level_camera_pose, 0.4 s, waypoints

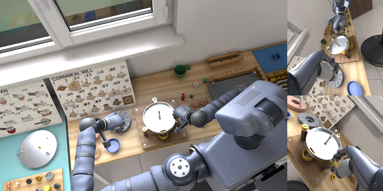R 80 1186 486, -1 100 -1, -56 0 83, 16, tips 15 32 123, 23 63 125, 7 63 125, -10 43 56, -22 42 51. L -216 1095 409, 0 100 0, -79 0 -61, 0, tips 15 -44 119, 24 -46 124, 8 -48 124, -10 -42 59, -21 -40 54. Base. Camera 1307, -8 88 48, 100 9 0
R520797372499600499444500583016t500500500i500500500m500500500r500500500l500500500 L446774352500600500421500439000t500500500i500500500m500500500r500500500l500500500 B500500500

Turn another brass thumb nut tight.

R520797372500600500446500584025t501496499i500506500m499505500l501499501 L446774353t500499499i500499500m497501500r500498496l500498496
